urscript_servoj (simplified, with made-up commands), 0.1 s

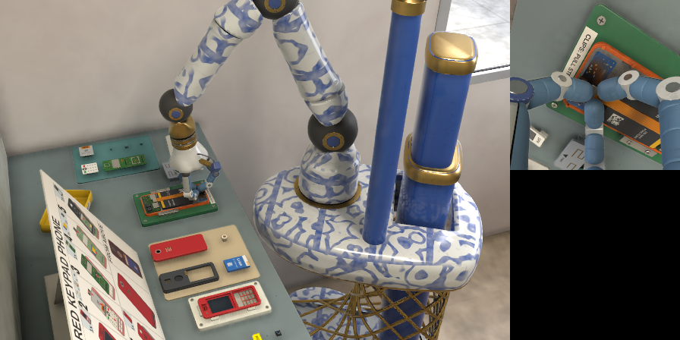R joints -9 18 4 129 -6 41 -14, 369 58 21, -12 -7 -99, 85 52 -14, 7, tips 0 -11 133, 10 5 133, -11 6 133. Torso joints 449. Base. Camera -25 1240 1000, 17 -79 -59, -98 -21 0
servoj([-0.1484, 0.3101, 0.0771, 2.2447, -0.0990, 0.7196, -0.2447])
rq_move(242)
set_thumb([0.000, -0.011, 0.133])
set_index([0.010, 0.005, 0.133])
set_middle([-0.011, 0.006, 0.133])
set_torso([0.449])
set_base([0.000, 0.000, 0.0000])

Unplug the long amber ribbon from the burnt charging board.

servoj([-0.1564, 0.3326, 0.0755, 2.2069, -0.1044, 0.7796, -0.2365])
rq_move(255)
set_thumb([0.000, -0.007, 0.130])
set_index([0.003, 0.003, 0.129])
set_middle([-0.006, 0.003, 0.129])
